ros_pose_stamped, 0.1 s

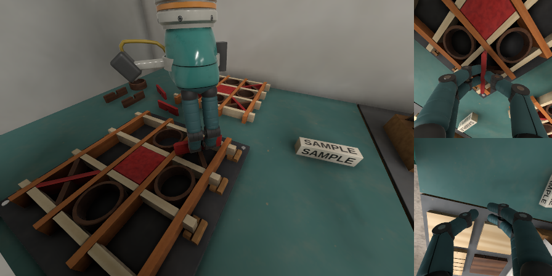R 313 -101 920, 0 1 -100, 86 51 0, 15, tips 0 -17 145, 12 15 147, -12 16 146. L 294 186 880, -4 -9 -100, 53 85 -10, 1, tips 0 10 144, 12 -9 146, -12 -8 146. Base. Head 42 42. Camera 170 56 1043, 55 50 -67, 67 -74 0
right_pose: {position: {x: 0.3133, y: -0.1007, z: 0.9199}, orientation: {x: -0.493, y: -0.870, z: -0.003, w: 0.001}}
right_gripper: {position: 0.0152}
right_thumb: {thumb_x: 0.0000, thumb_y: -0.0168, thumb_z: 0.1449}
right_index: {index_x: 0.0115, index_y: 0.0154, index_z: 0.1465}
right_middle: {middle_x: -0.0115, middle_y: 0.0157, middle_z: 0.1465}
left_pose: {position: {x: 0.2939, y: 0.1864, z: 0.8804}, orientation: {x: -0.274, y: -0.960, z: 0.047, w: 0.008}}
left_gripper: {position: 0.0013}
left_thumb: {thumb_x: 0.0000, thumb_y: 0.0099, thumb_z: 0.1438}
left_index: {index_x: 0.0115, index_y: -0.0087, index_z: 0.1458}
left_middle: {middle_x: -0.0115, middle_y: -0.0083, middle_z: 0.1459}
base: {forward: 0.0000, left: 0.0000, turn_left: 0.000}
head: {pan: 0.735, tilt: 0.731}

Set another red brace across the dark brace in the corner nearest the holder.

right_pose: {position: {x: 0.3135, y: -0.1010, z: 0.9197}, orientation: {x: -0.493, y: -0.870, z: -0.002, w: 0.001}}
right_gripper: {position: 0.0154}
right_index: {index_x: 0.0115, index_y: 0.0154, index_z: 0.1470}
right_middle: {middle_x: -0.0115, middle_y: 0.0159, middle_z: 0.1468}
left_pose: {position: {x: 0.2950, y: 0.1864, z: 0.8784}, orientation: {x: -0.278, y: -0.959, z: 0.062, w: 0.008}}
left_gripper: {position: 0.0000}
left_thumb: {thumb_x: 0.0000, thumb_y: -0.0193, thumb_z: 0.1249}
left_index: {index_x: 0.0115, index_y: 0.0158, index_z: 0.1324}
left_middle: {middle_x: -0.0115, middle_y: 0.0157, middle_z: 0.1329}
head: {pan: 0.733, tilt: 0.730}
